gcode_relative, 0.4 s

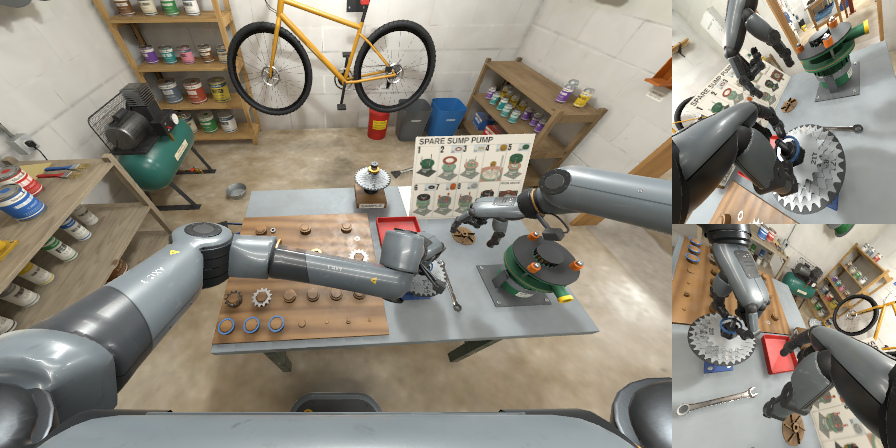R 504 -358 208, 0 -1 -100, 61 79 -1, 50, tips 16 1 124, 28 91 125, 6 44 75, -13 40 66. L 450 -231 147, 6 -10 -99, -69 72 -11, 20, tips 17 -21 108, 26 -71 109, 6 -44 68, -13 -41 61. Base. Head 0 50. Camera 127 -1 706, 64 0 -77, 0 -100 0

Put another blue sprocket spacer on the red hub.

T1 G91 G1 X0.0 Y0.0 Z0.0 A0.0 B0.0 C0.0 S49.7
T2 G91 G1 X0.9 Y-0.5 Z-5.3 A0.2 B0.7 C0.0 S5.6
